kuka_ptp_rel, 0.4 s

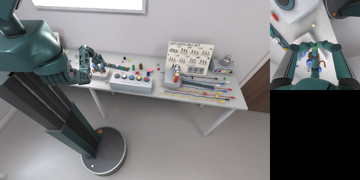R joints -102 34 76 -40 -99 -110, 47 494 169, 0 0 -100, -93 -37 0, 10, tips 0 -12 152, 12 7 151, -12 7 152. Torso joints 835. Base. Camera 445 -383 986, -6 62 -79, 100 5 -3

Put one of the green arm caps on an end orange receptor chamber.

PTP_REL {A1 -0.27, A2 1.89, A3 -2.92, A4 0.00, A5 0.62, A6 0.84}
GRIP(0.0)
SET_middle({middle_x 0.0, middle_y 0.0, middle_z -1.0})
